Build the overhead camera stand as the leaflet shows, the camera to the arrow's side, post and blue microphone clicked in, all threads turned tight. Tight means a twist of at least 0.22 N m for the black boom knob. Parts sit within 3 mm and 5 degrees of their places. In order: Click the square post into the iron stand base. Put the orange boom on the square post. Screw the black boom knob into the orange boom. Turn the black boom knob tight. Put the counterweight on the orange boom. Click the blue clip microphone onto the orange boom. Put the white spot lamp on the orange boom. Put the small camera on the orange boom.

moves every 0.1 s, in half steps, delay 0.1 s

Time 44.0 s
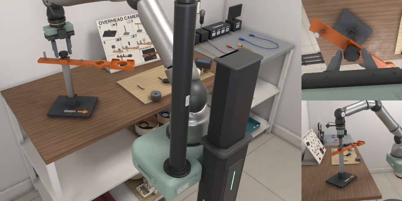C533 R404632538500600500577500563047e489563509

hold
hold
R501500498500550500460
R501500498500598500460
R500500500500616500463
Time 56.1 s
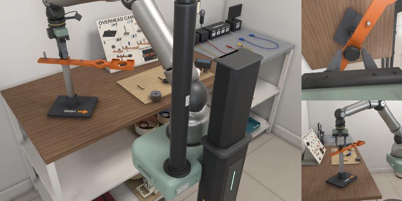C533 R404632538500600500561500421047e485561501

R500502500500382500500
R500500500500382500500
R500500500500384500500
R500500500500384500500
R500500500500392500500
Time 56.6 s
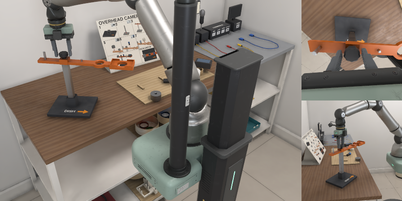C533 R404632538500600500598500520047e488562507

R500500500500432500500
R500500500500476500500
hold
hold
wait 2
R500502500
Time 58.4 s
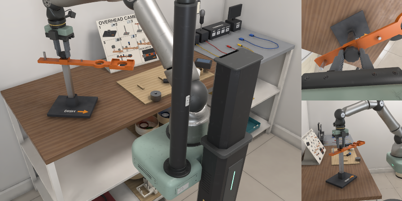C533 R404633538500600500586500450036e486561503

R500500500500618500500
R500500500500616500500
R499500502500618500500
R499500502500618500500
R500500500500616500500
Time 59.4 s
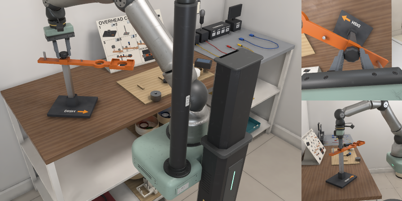C533 R404633538500600499407500463036e480560492

R499500502501616498500
R499500502501618498500
R499498502501618498500
R500498500501616498500
R500498500501616498500
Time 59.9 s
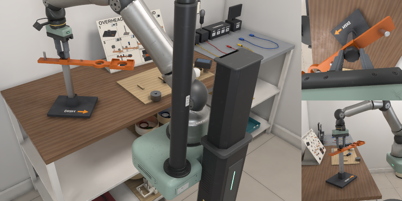C533 R404633538500600499426500567036e477561487

R500498500500618500500
R500498500500618500500e483508475
R499498502500608500500
R500498500500568500500
R500498500500524500500
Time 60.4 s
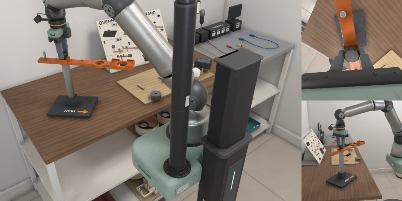C533 R404633538500600500530500595036e473562480

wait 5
R500496500
hold
hold
R500496500500454500511
R500496500500406500500
R502498501498390499500
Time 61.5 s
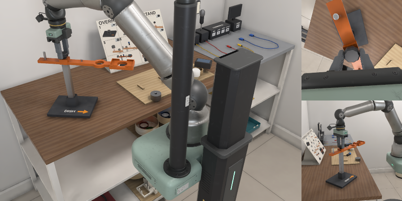C533 R404633538500600500521500598048e474562481

R500502500498390499500
R500502500500390500500
R500500500500388500500
R500500500500390500500
R500500500500390500500
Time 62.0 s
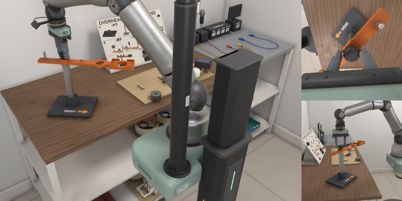C533 R404633538500600500419500559047e478561487

R501500498500390500500
R500500500500390500500
R500500500500388500500
R500500500500388500500
R500500500500390500500
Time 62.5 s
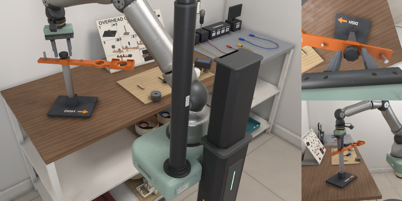C533 R404633538500600500409500459047e481560492

R500500500500390500500
R500500500500390500500
R500500500500390500500
R500500500501390498500
R500500500501388498500
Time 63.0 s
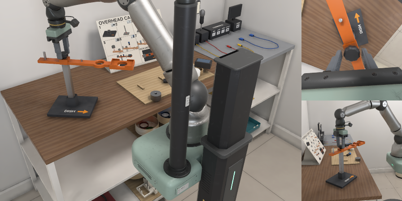C533 R404633538500600500491500400047e483560497

R500500500500390500500
R502500501500390500500
R500502500500390500500
R500502500500390500500
R500500500500388500500
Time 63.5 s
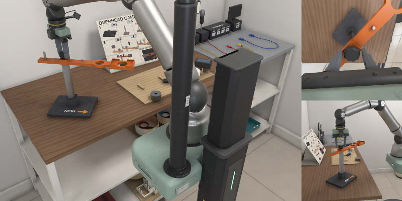C533 R404633538500600500575500434047e486561501

R500498500500390500500
R500500500500390500500
R500500500500398500500
R500500500500436500500
R500500500500478500500
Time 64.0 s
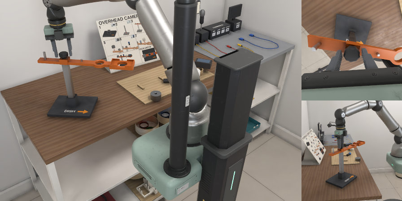C533 R404633538500600500595500531047e488563507

hold
R500500500
hold
hold
R500502500
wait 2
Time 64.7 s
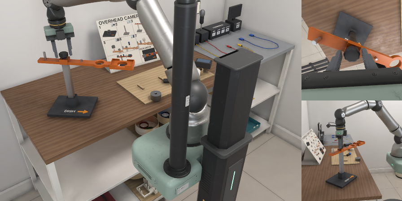C533 R404633538500600500592500540047e488563507

hold
R500500500500500500496
hold
R500500500500500500496
hold
R500500500500500500496
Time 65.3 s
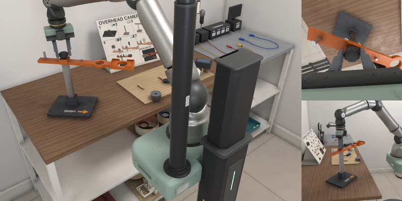C533 R404633538500600500592500540040e488563507

hold
R500500500500500500496
hold
R500500500500524500500
R500500500500568500500
R500500500500598500500
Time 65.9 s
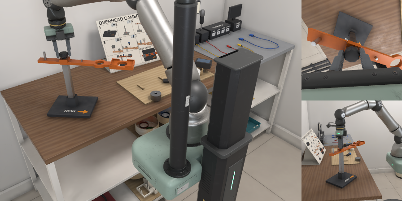C533 R404633538500600500596500526037e488562506

R500500500500608500500
R500500500500610500500
R498500499500610500500
R498500499500610500500
R500500500500608500500
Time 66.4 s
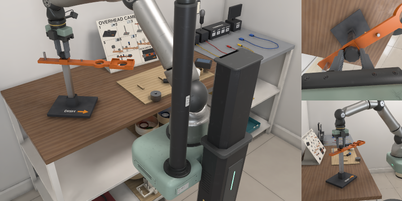C533 R404633538500600500579500439037e486561502

R500500500500608500500
R498500499500610500500
R497500501500610500500
R497500501500608500500
R497500501500610500500
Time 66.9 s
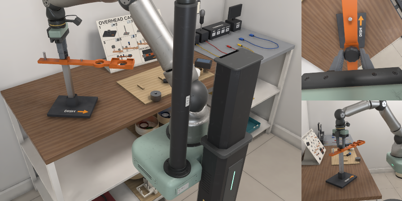C533 R404633538500600500478500402037e482560496

R499500502500610500500
R499500502502610501500
R499500502502610501500
R499500502500610500500
R499500502500608500500
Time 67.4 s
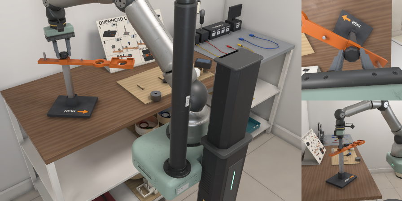C533 R404633538500600500408500460037e480560492

R499500502500608500500
R499500502500610500500
R499500502501604498500
R499500502501596498500
R499500502500590500500
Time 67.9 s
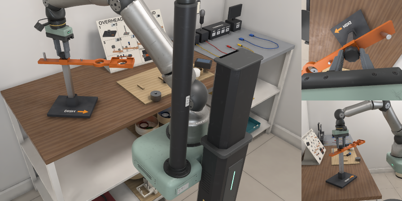C533 R404633538500600499418500557037e477561487

R499500502500588500500
R500500500500588500500
R498500499502588501500
R497500501500588500500
R500500500500588500500
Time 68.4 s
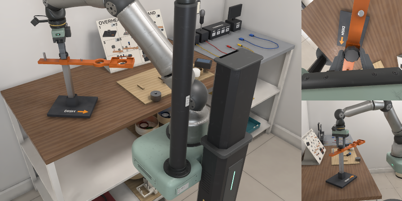C533 R404633538500600500496500600038e474562483

R500500500500570500500
R502500501500534500500
hold
hold
R500500500500500500490
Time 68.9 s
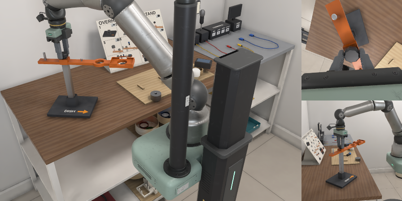C533 R404633538499600500534500594037e473562481

R500500500501506498500
R502500501500532500500
R502500501500556500500e485508480
R500500500500542500500
R500500500500518500500
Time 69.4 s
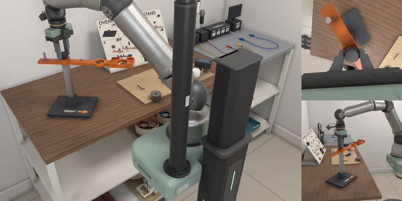C533 R404633538499600500552500585036e472563479

hold
hold
R500500500500504500515
hold
hold
